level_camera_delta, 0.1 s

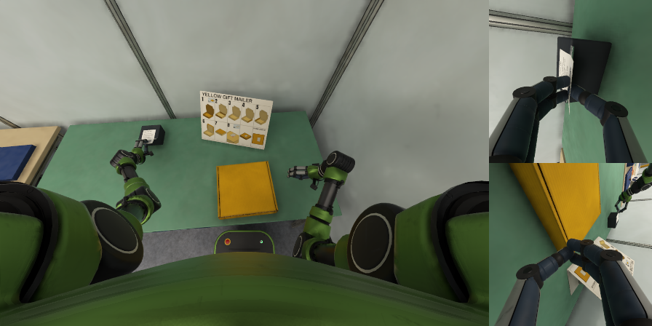R 229 740 328, -80 57 18, -56 -82 12, 0, tips 0 -4 144, 12 4 146, -12 5 146. L -595 811 565, -9 31 95, 3 95 -31, 0, tips 0 5 142, 12 -8 145, -12 -8 146. Base. Head 0 62. Camera 893, 0 88 47, 100 0 0

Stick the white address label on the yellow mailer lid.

R500500501t500500499i500499500m500500500 L501497492500501500500t500493497i500508496m500509496 B500500500
